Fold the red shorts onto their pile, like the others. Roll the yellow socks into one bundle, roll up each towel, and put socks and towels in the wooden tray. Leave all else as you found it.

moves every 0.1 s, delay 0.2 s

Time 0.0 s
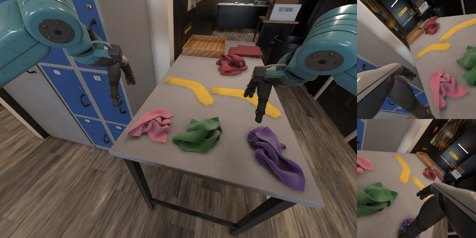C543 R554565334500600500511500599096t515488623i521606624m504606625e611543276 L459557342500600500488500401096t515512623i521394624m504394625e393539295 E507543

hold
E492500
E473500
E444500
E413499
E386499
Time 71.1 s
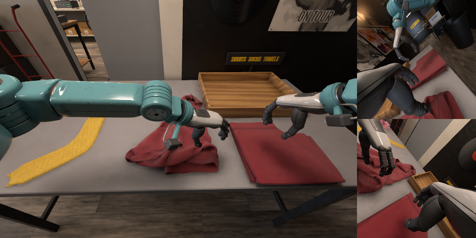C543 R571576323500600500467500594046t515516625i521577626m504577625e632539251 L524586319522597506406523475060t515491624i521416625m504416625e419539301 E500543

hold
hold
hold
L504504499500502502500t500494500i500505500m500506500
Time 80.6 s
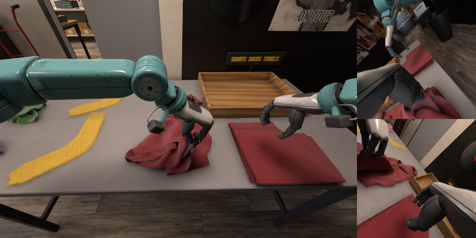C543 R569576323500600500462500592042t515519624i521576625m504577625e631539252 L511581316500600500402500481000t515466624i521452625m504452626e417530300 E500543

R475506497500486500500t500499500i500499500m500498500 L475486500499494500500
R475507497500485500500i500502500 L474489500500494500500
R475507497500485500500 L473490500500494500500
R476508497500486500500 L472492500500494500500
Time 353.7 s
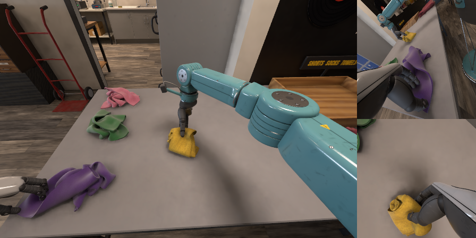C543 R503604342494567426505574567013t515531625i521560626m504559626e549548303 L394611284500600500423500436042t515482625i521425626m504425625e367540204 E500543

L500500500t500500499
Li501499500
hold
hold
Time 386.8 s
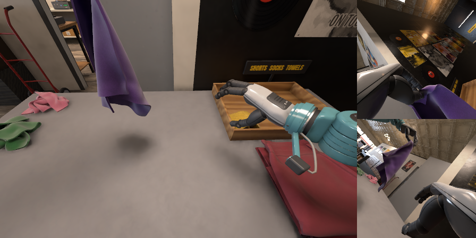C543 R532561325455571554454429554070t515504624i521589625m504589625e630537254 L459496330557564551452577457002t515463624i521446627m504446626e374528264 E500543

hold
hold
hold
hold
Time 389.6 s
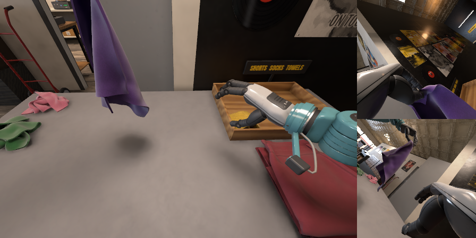C543 R532561325455571554455430554070t515504624i521589625m504589625e630537254 L459496330557564551452577457002t515463624i521446627m504446626e374528264 E500543

hold
hold
hold
hold
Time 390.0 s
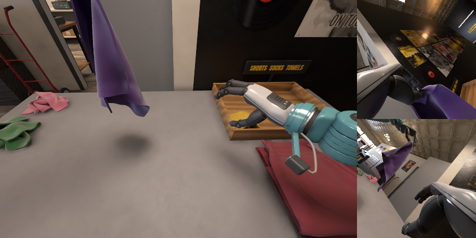C543 R532561325455571554455430554070t515504624i521589625m504589625e630537254 L459496330557564551452577457002t515463624i521446627m504446626e374528264 E500543

hold
hold
Rt501502500m500499500
R498497499497499502500t501507500i500494500m500494500
R495494499494498503500i500489500m500489500
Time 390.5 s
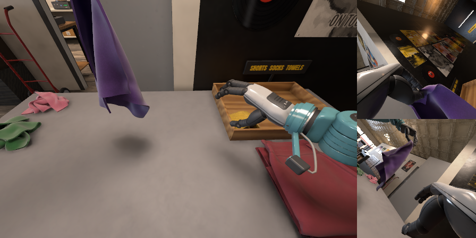C543 R532561325455571554455430554070t515504624i521589625m504589625e630537254 L459496330557564551452577457002t515463624i521446627m504446626e374528263 E500543

R491491498490497505500t500506500i500495500m500495500
R489488497487497507500t500505500i500495500m500495500
R488487497486497508500
R487487497486497508500m500498500
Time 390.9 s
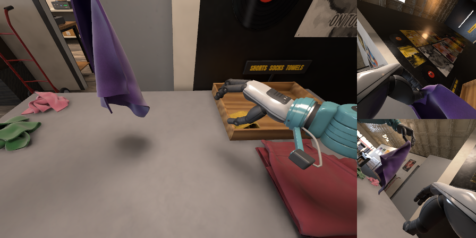C543 R529558324449574544457433561055t515511624i521581625m504581625e629533256 L459496330557564551452577457002t515463624i521446627m504446626e374528263 E500543

R486488497486498508500t500509499i500493499m500496499
R485489497486498509500t500501500i500499500m500499500e493485509
R485489497487498509500t500507500i500495500m500497500e492485509
R485489497487498509500t500497501i500503501m500501501
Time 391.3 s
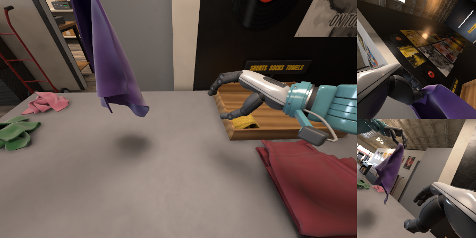C543 R524553323440575528461442571047t515516624i521577625m504579625e627529259 L459496330557564551452577457002t515463624i521446627m504446626e374528263 E500543

R484489497487498510500i500502500m500501500
R483490498487499510500
R483491498487499510500
R483491498487499510500
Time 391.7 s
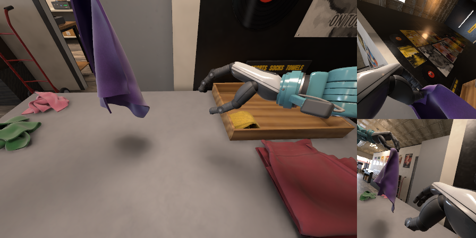C543 R516547320427568510467453582046t515516625i521577626m504578625e623523265 L459496330557564551452577457002t515463624i521446627m504446626e373528263 E500543

R482491498487499510500
R482491498487500510500
R482491499487500511500
R481492499488500511500
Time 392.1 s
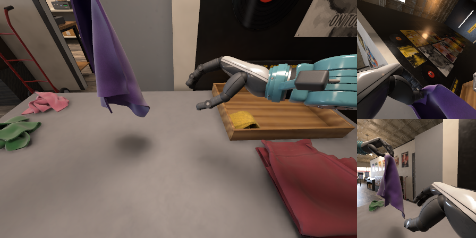C543 R508543319418557496472466590048t515516625i521578625m504578625e620523271 L459496330557564551452577457002t515463624i521446627m504446626e374528264 E500543

R480493498488500511500
R479494498488501511500
R479494499488502511500
R478494499488503512500
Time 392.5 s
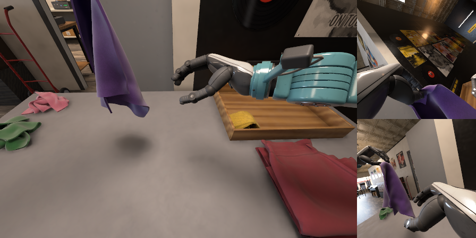C543 R500540318411544487476478595048t515516625i521578625m504578625e616527276 L459496330557564551452576457002t515463624i521446627m504446626e374528263 E500543

R477494498489503512500
R478495498490503511500e482523518
R482496499491503509500
R487496499494503507500
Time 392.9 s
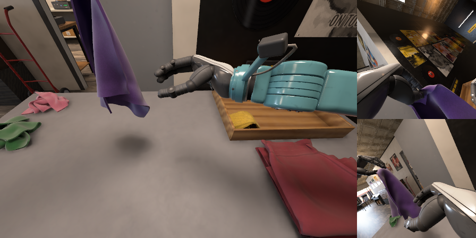C543 R489536317404523484483494598048t515516625i521578625m504578625e608539287 L459496330557564551452576457002t515463624i521446627m504446626e374528263 E500543

R493498499497502504500
hold
hold
R500500500
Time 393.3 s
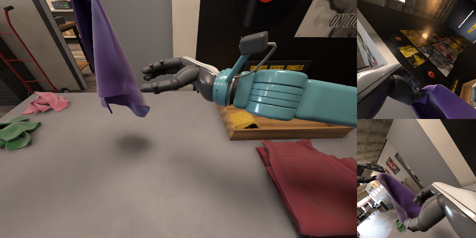C543 R484535317402514486486500599048t515516625i521578625m504578625e604544289 L459496331557564551452577457002t515463624i521446627m504446626e374528263 E500543

R499500500
R497500500
R494501499
R490501499
R487501499
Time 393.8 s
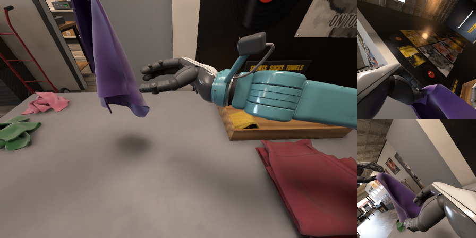C543 R483535317402514486486500599048t515516625i521578625m504578625e604544290 L459496331557564551452577457002t515463624i521446627m504446626e373528263 E500543

R486501498
R486502498
R486502499
R486501499e486501507
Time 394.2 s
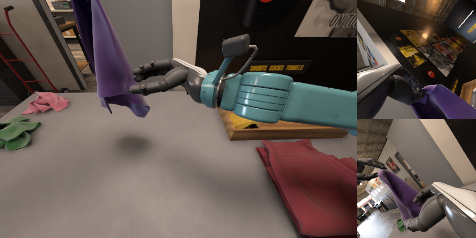C543 R478535316402514486486500599048t515516625i521578625m504578625e599545293 L459496331557564551452577457002t515463624i521446627m504446626e374528263 E500543

R486501498e486500507
R486501498e486501507
R489501499e489502505
R492501499e492502503
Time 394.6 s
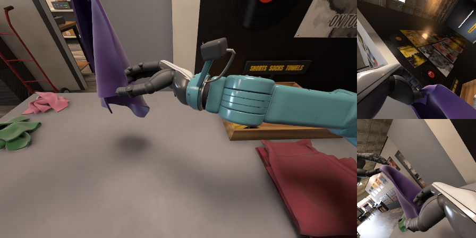C543 R471536316402514486486500599048t515516625i521578625m504578625e591547297 L459496331557564551452577457002t515463624i521446627m504446626e373528264 E500543

R496501499e496501502
hold
hold
hold
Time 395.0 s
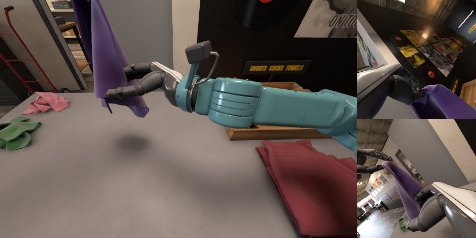C543 R468536315402514486486500599048t515516625i521578625m504578625e589547298 L459496331557564551452577457002t515463624i521446627m504446626e373528264 E500543

hold
Rt500503499i500498500m500498500
Rt500506499i500495500m500495500
hold
Rt500504500i500495500m500495500
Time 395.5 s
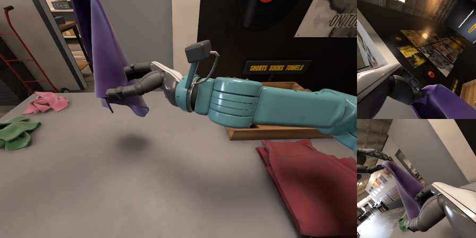C543 R468536315402514486486500599045t516517624i521577625m504577625e589547298 L459496330557564551452577457002t515463624i521446627m504446626e374528263 E500543

Rt500503500i500495500m500495500
Ri500495500m500495500
Rt499503500i500495500m500495500
Rt499503500i500495500m500495500
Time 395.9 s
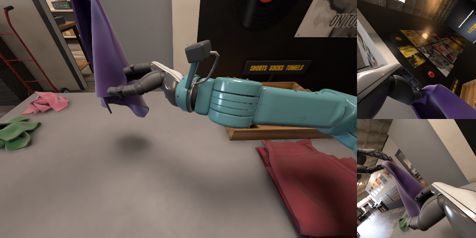C543 R468536315402514486486500599033t516522624i521570625m504571625e589547298 L459496330557564551452577457002t515463624i521446627m504446626e374528263 E500543

Rt500503500i500495500m500495500
Rt500503500i500495500m500495500
Rt500503500i500495500m500495500
Rt500504500i500495500m500495500
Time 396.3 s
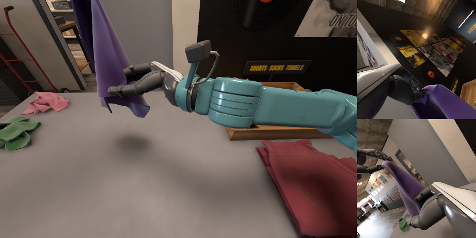C543 R468536315402514486486500599025t515525624i521565625m504565625e589547298 L459496330557564551452577457002t515463624i521446627m504446626e374528263 E500543

Rt500504500i500495500m500495500
Rt500504500i500495500m500495500
Rt500504500i500495500m500495500
Rt500504500i500494500m500495500
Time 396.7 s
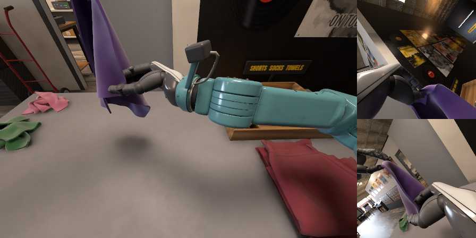C543 R468536315402514486486500599014t515530624i521558626m504558625e589547298 L459496330557564551452577457002t515463624i521446627m504446626e374528263 E500543

Rt500504500i500494500m500495500
Rt500504500i500494499m500495500
Rt500504500i500494498m500495500
Rt500505500m500495500
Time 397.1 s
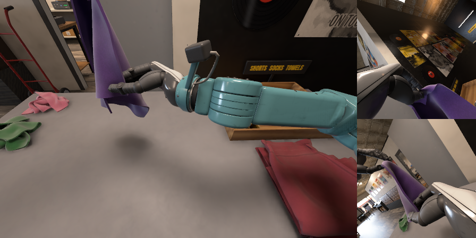C543 R468536315402514486486500599004t515534624i521553626m504553625e589547298 L459496330557564551452577457002t515463624i521446627m504446626e374528263 E500543

Rt500506500
Rt501512496i499493497m500495497
Rt502525490i498484493m501491494
Rt504535483i497477488m501486492
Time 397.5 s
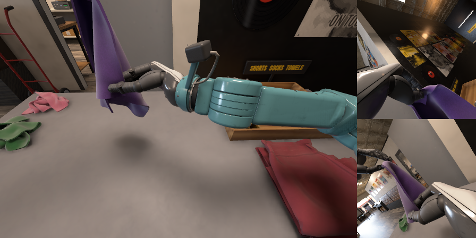C543 R468536315402514486486500599001t515534626i521550625m504550627e589547298 L459496330557564551452577457002t515463624i521446627m504446626e374528263 E500543

hold
hold
Ri497478489
hold
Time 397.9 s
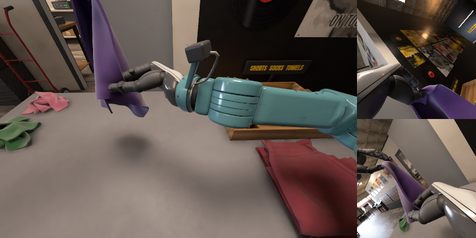C543 R468536315402514486486500599000t516535625i521549625m506550626e589547298 L459496330557564551452577457002t515463624i521446627m504446626e374528263 E500543

hold
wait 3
R501500500
R505499502500500499500 L501501501
R511498505501499497500 L503502503499500501500
